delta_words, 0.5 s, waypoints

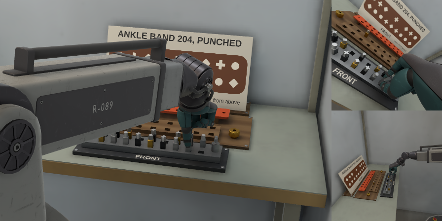R 68 557 1099, 1 100 4, 22 -4 97, 0, tips 15 39 121, 16 61 122, 7 32 71, -8 29 64, -17 31 57. Base. Camera 604, 1 41 91, 100 -3 0

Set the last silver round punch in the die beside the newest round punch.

R down 10 open 1t501512496i502489497m500500500r500500499l501500501
